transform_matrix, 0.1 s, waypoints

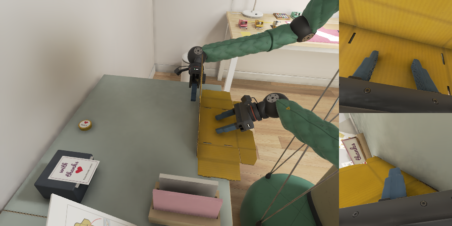R 629 -127 797, -2 86 -51, 1 -51 -86, 0. L 519 -17 767, 84 1 -55, 1 -100 0, 64. Base. Camera 637 595 1328, 10 -75 -65, -99 -14 2
right matrix: 1.000 0.008 -0.017 0.629 0.018 -0.506 0.862 -0.127 -0.002 -0.862 -0.506 0.797; gripper: 0.000
left matrix: 0.548 0.007 0.836 0.519 0.004 -1.000 0.006 -0.017 0.836 0.001 -0.548 0.767; gripper: 0.064
base: 0.000 0.000 0.000

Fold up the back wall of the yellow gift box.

right matrix: 0.992 0.005 -0.125 0.637 0.098 -0.646 0.757 -0.158 -0.077 -0.763 -0.642 0.782
left matrix: 0.733 0.008 0.680 0.522 0.006 -1.000 0.005 -0.016 0.680 0.000 -0.733 0.760
base: 0.000 0.000 0.001
